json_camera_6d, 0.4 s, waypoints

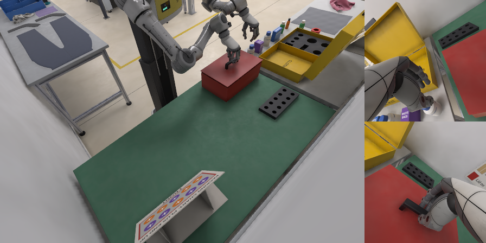R 311 -382 1173, 11 63 77, 63 55 -54, 13, tips 16 35 134, 26 64 135, 7 64 135, -11 47 60. L 445 -558 1267, 11 60 79, -81 -41 42, 28, tips 15 -29 134, 25 -73 136, 7 -73 135, -11 -43 72. Base. Camera 1727, -11 -60 -79
{"right": {"position": [0.311, -0.382, 1.173], "rotation": [0.767, -0.547, 0.336, 0.632, 0.552, -0.545], "gripper": 0.013, "thumb": [0.016, 0.035, 0.134], "index": [0.026, 0.064, 0.135], "middle": [0.007, 0.064, 0.135], "ring": [-0.011, 0.047, 0.060]}, "left": {"position": [0.445, -0.558, 1.267], "rotation": [-0.578, 0.686, -0.442, -0.809, -0.408, 0.424], "gripper": 0.028, "thumb": [0.015, -0.029, 0.134], "index": [0.025, -0.073, 0.136], "middle": [0.007, -0.073, 0.135], "ring": [-0.011, -0.043, 0.072]}, "base": [0.000, 0.000, 0.000]}

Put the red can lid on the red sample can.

{"right": {"position": [0.312, -0.380, 1.177], "rotation": [0.767, -0.547, 0.336, 0.632, 0.552, -0.545], "gripper": 0.000, "thumb": [0.014, 0.055, 0.127], "index": [0.024, 0.053, 0.131], "middle": [0.006, 0.055, 0.131], "ring": [-0.011, 0.046, 0.061]}, "left": {"position": [0.445, -0.558, 1.266], "rotation": [-0.578, 0.686, -0.442, -0.809, -0.408, 0.424], "gripper": 0.028, "thumb": [0.015, -0.029, 0.134], "index": [0.025, -0.072, 0.136], "middle": [0.007, -0.073, 0.135], "ring": [-0.011, -0.043, 0.071]}, "base": [0.000, 0.000, 0.000]}
